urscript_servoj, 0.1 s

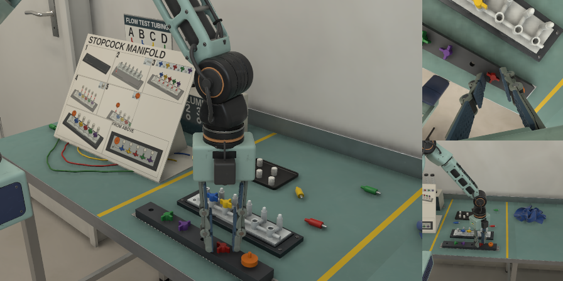R joints 11 41 -40 119 45 36 53, 331 -291 46, 0 0 -100, 70 -72 0, 33. Torso joints 347. Base. Camera -179 -740 520, 67 62 -40, 68 -73 -1
servoj([0.1943, 0.7228, -0.6927, 2.0743, 0.7933, 0.6342, 0.9313])
rq_move(195)
set_torso([0.347])
set_base([0.000, 0.000, 0.0000])

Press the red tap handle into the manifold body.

servoj([0.1946, 0.7243, -0.6931, 2.0711, 0.7926, 0.6363, 0.9329])
rq_move(254)
